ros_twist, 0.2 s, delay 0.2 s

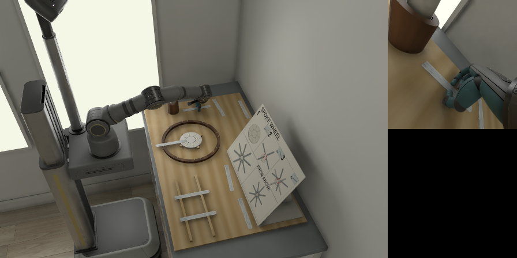R 555 225 8, 0 0 -100, 0 100 0, 6, tips 15 25 90, 15 50 91, 5 37 59. Base. Camera 199 -1287 1330, 16 71 -69, 97 -23 -2

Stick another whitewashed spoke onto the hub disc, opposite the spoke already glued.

twist: {linear: {x: 0.003, y: -0.074, z: 0.106}, angular: {x: 0.00, y: 0.00, z: 0.00}}
gripper: {position: 0.000}
thumb: {thumb_x: 0.000, thumb_y: 0.000, thumb_z: 0.000}
index: {index_x: 0.000, index_y: 0.000, index_z: 0.000}
middle: {middle_x: 0.000, middle_y: 0.000, middle_z: -0.006}
cmd_vel: {linear: {x: 0.000, y: 0.000}, angular: {z: 0.00}}
